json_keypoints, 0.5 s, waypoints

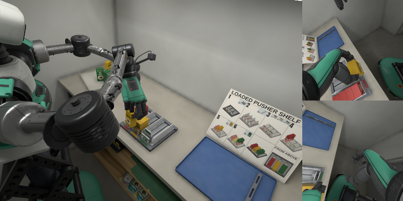R 404 -220 333, 5 16 -99, -5 -99 -16, 51, tips 15 14 124, 24 80 126, 6 80 125, -10 40 66, -22 39 60. L 440 -76 193, -25 12 -96, -21 96 17, 45, tips 14 -17 124, 24 -76 125, 7 -77 125, -11 -43 56, -22 -42 50. Base. Camera 185 -695 772, 41 69 -60, 88 -47 6
{"right": {"points": [398.3, -238.8, 451.3, 406.2, -184.7, 338.7, 402.4, -255.0, 327.2], "thumb": [15.0, 13.6, 124.4], "index": [23.6, 79.9, 125.5], "middle": [6.1, 79.8, 125.3], "ring": [-9.7, 40.1, 65.7], "little": [-21.5, 39.1, 59.8]}, "left": {"points": [469.9, -90.7, 308.7, 433.4, -45.0, 199.0, 447.4, -107.6, 187.6], "thumb": [14.1, -16.7, 124.2], "index": [24.3, -76.4, 125.4], "middle": [6.5, -77.3, 124.9], "ring": [-10.5, -43.0, 55.9], "little": [-22.1, -41.6, 50.5]}, "base": [0.0, 0.0, 0.000]}

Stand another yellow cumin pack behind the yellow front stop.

{"right": {"points": [398.4, -238.5, 451.9, 406.2, -184.5, 339.3, 402.4, -254.5, 327.9], "thumb": [15.0, 13.2, 124.4], "index": [23.6, 80.4, 125.5], "middle": [6.1, 80.4, 125.3], "ring": [-9.7, 40.1, 65.5], "little": [-21.2, 39.2, 59.3]}, "left": {"points": [469.4, -101.7, 274.1, 433.3, -64.8, 162.9, 446.0, -113.1, 154.3], "thumb": [19.1, -57.8, 110.2], "index": [21.8, -53.6, 119.4], "middle": [5.2, -55.1, 117.6], "ring": [-10.3, -42.9, 55.7], "little": [-21.4, -40.8, 51.2]}, "base": [-0.1, -0.1, 0.000]}
